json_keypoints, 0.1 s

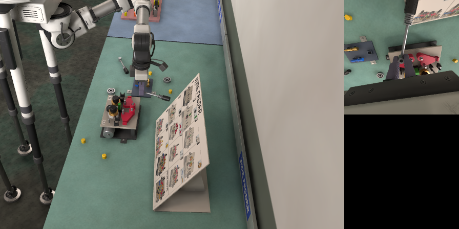R 608 -200 138, 0 -1 -100, 9 -100 1, 13. Base. Camera 716 -1242 1016, 1 72 -69, 100 4 7
{"arm": {"points": [607.7, -199.3, 257.9, 606.1, -183.9, 137.8, 609.2, -216.7, 138.0]}, "base": [0.0, 0.0, 0.000]}

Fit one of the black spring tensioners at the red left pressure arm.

{"arm": {"points": [605.7, -198.7, 259.6, 604.8, -185.5, 139.5, 607.5, -213.9, 139.7]}, "base": [-29.8, 6.3, 0.000]}
